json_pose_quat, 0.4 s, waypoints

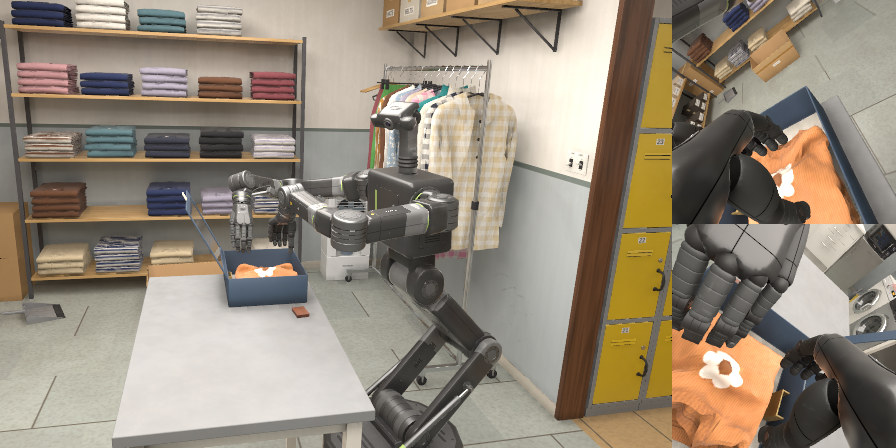R 499 -209 148, 2 0 -100, 23 97 0, 70, tips 15 4 124, 21 89 126, 4 89 126, -12 90 122, -27 91 109. L 382 -134 156, -2 0 -100, 5 100 0, 70, tips 15 -4 124, 21 -89 125, 4 -89 125, -13 -90 122, -27 -92 108. Base. Camera 998 1548 713, -41 -87 -26, -91 42 4
{"right": {"position": [0.499, -0.209, 0.148], "rotation": [0.010, 0.118, 0.993, 0.000], "gripper": 0.070, "thumb": [0.015, 0.004, 0.124], "index": [0.021, 0.089, 0.126], "middle": [0.004, 0.089, 0.126], "ring": [-0.012, 0.090, 0.122], "little": [-0.027, 0.091, 0.109]}, "left": {"position": [0.382, -0.134, 0.156], "rotation": [0.009, -0.024, -1.000, -0.001], "gripper": 0.070, "thumb": [0.015, -0.004, 0.124], "index": [0.021, -0.089, 0.125], "middle": [0.004, -0.089, 0.125], "ring": [-0.013, -0.090, 0.122], "little": [-0.027, -0.092, 0.108]}, "base": [0.000, 0.000, 0.000]}

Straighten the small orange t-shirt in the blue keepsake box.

{"right": {"position": [0.500, -0.194, 0.105], "rotation": [0.019, 0.110, 0.994, -0.001], "thumb": [0.015, 0.005, 0.124], "ring": [-0.012, 0.089, 0.122], "little": [-0.027, 0.092, 0.108]}, "left": {"position": [0.376, -0.162, 0.112], "rotation": [-0.002, -0.073, -0.997, -0.002], "ring": [-0.013, -0.089, 0.122]}}
